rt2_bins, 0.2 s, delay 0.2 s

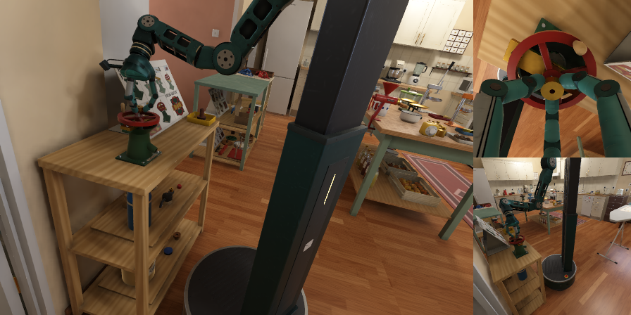R 385 296 179, 0 0 -100, 57 -82 0, 21, tips 0 -19 151, 17 10 151, -16 9 152. Base. Camera -400 632 438, 62 -65 -43, -67 -73 15

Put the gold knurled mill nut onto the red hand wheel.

0 128 128 125 128 128 128 244 128 128 128 128 128 128 128 128 128 128 128 128
